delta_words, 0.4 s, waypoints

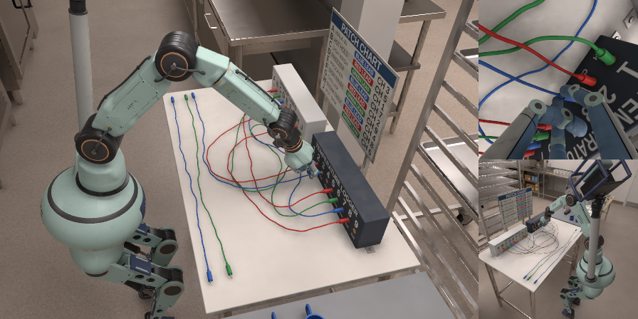R 231 984 983, 42 90 10, 88 -43 22, 18, tips 0 28 103, 10 5 148, -10 5 148. Base. Camera 1037, 0 68 73, 100 0 0

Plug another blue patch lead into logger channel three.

R right 0 ccw 1 tipright 1 close 18t500500499i484494492m516496493 B500500500
